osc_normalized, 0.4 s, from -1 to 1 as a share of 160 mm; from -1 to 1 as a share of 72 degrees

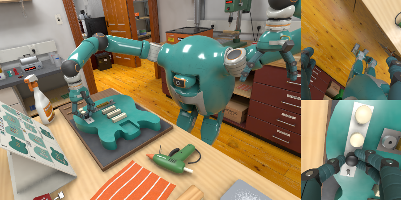R 586 -299 945, 0 0 -100, -100 -2 0, 15, tips 0 -18 145, 12 14 147, -12 16 146. L 287 380 1134, 0 1 -100, 50 -87 0, 126, tips 0 75 145, 12 -74 147, -12 -74 147. Base. Camera 959 438 1397, -67 -57 -48, -60 79 -11

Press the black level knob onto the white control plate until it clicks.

[0.000, 0.000, 0.000, 0.000, 0.000, 0.000, 0.56, 0.000, -0.033, 0.002, 0.000, 0.044, 0.001, 0.000, 0.032, 0.001, 0.000, 0.000, 0.000, 0.000, 0.000, 0.000, -1.00, 0.000, 0.000, 0.000, 0.000, 0.000, 0.000, 0.000, 0.000, 0.000, 0.000, 0.000, 0.000]
